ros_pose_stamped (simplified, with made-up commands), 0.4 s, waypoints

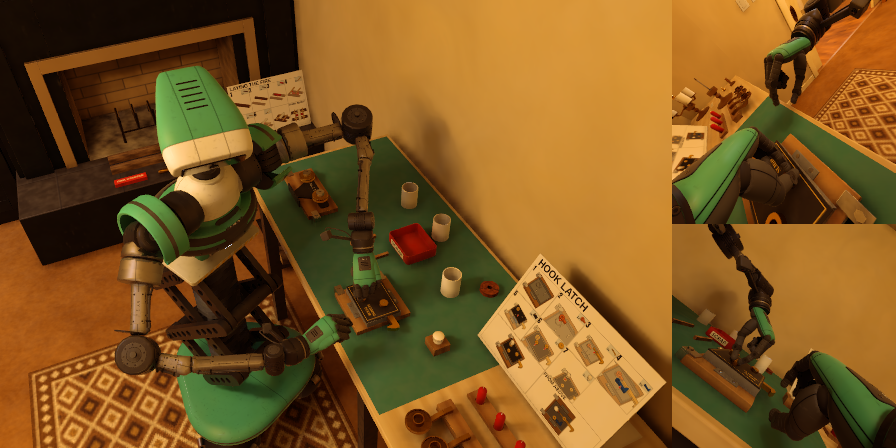R 509 -9 78, 25 69 -68, 23 64 73, 20, tips 15 22 124, 15 71 125, 6 43 74, -10 40 66, -21 40 59. L 465 128 60, 0 -1 -100, -69 73 -1, 0, tips 26 -39 122, 17 -54 123, 7 -45 63, -10 -42 56, -22 -42 51. Base. Camera 1132 -800 1389, -46 57 -68, 79 61 -3
right_pose: {position: {x: 0.5087, y: -0.0094, z: 0.0776}, orientation: {x: 0.156, y: 0.904, z: 0.391, w: 0.070}}
right_gripper: {position: 0.0198}
right_thumb: {thumb_x: 0.0153, thumb_y: 0.0225, thumb_z: 0.1239}
right_index: {index_x: 0.0153, index_y: 0.0714, index_z: 0.1254}
right_middle: {middle_x: 0.0064, middle_y: 0.0432, middle_z: 0.0740}
right_ring: {ring_x: -0.0097, ring_y: 0.0403, ring_z: 0.0660}
right_little: {little_x: -0.0211, little_y: 0.0395, little_z: 0.0592}
left_pose: {position: {x: 0.4646, y: 0.1280, z: 0.0595}, orientation: {x: 0.369, y: -0.929, z: 0.006, w: 0.004}}
left_gripper: {position: 0.0000}
left_thumb: {thumb_x: 0.0263, thumb_y: -0.0393, thumb_z: 0.1215}
left_index: {index_x: 0.0167, index_y: -0.0544, index_z: 0.1233}
left_middle: {middle_x: 0.0069, middle_y: -0.0449, middle_z: 0.0629}
left_ring: {ring_x: -0.0100, ring_y: -0.0423, ring_z: 0.0561}
left_little: {little_x: -0.0218, little_y: -0.0416, little_z: 0.0511}
base: {forward: 0.0000, left: 0.0000, turn_left: 0.000}

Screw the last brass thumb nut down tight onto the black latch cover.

right_pose: {position: {x: 0.5093, y: -0.0083, z: 0.0772}, orientation: {x: 0.157, y: 0.905, z: 0.390, w: 0.070}}
right_gripper: {position: 0.0197}
right_thumb: {thumb_x: 0.0155, thumb_y: 0.0231, thumb_z: 0.1243}
right_index: {index_x: 0.0153, index_y: 0.0716, index_z: 0.1253}
right_middle: {middle_x: 0.0064, middle_y: 0.0435, middle_z: 0.0734}
right_little: {little_x: -0.0217, little_y: 0.0395, little_z: 0.0586}
left_pose: {position: {x: 0.4672, y: 0.1340, z: 0.0597}, orientation: {x: 0.373, y: -0.928, z: 0.000, w: 0.005}}
left_gripper: {position: 0.0238}
left_thumb: {thumb_x: 0.0135, thumb_y: -0.0183, thumb_z: 0.1244}
left_index: {index_x: 0.0146, index_y: -0.0753, index_z: 0.1258}
left_middle: {middle_x: 0.0059, middle_y: -0.0434, middle_z: 0.0738}
left_ring: {ring_x: -0.0100, ring_y: -0.0399, ring_z: 0.0654}
left_little: {little_x: -0.0217, little_y: -0.0391, little_z: 0.0564}
base: {forward: 0.0000, left: 0.0001, turn_left: 0.001}
